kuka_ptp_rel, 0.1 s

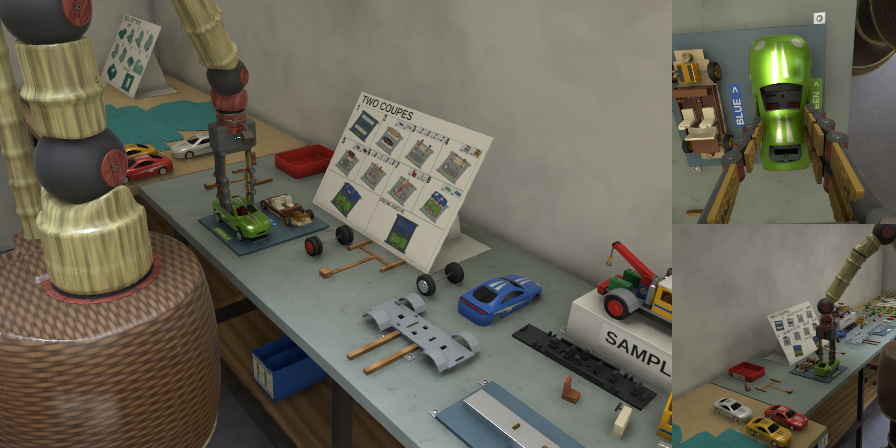R joints -34 -3 45 105 -2 33 -55, 393 236 79, 0 -2 -100, -100 1 0, 45. Torso joints 190. Base. Camera -147 -896 647, 52 72 -46, 81 -58 1

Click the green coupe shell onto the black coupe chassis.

PTP_REL {A1 0.04, A2 0.26, A3 0.13, A4 -0.11, A5 -0.01, A6 -0.27, A7 -0.03}
GRIP(27.1)
